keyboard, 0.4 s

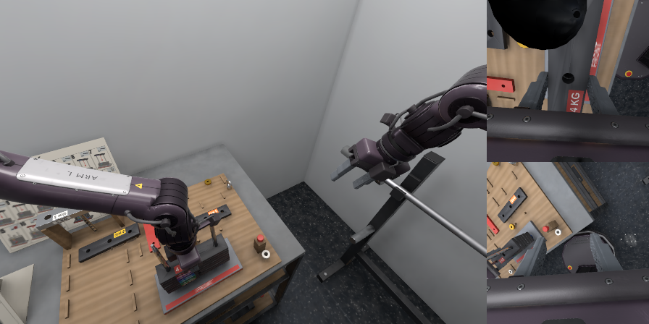R 262 406 350, -34 92 18, 93 36 -8, 58. L -150 610 235, -4 100 7, 49 9 -87, 51. Base. Camera 760, 0 70 71, 100 0 0

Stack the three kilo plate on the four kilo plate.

L> r6 z14
